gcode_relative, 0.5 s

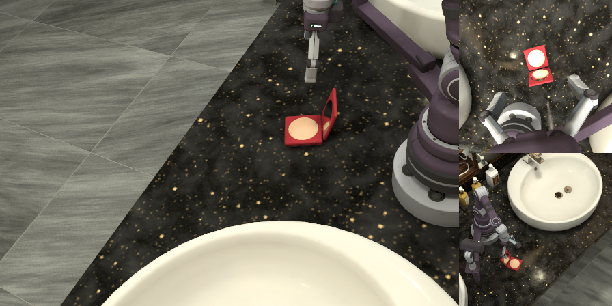R 153 -192 183, 16 -6 -99, -34 -94 0, 92. Camera 352 445 780, -3 -64 -77, -95 26 -18

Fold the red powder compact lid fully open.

M2
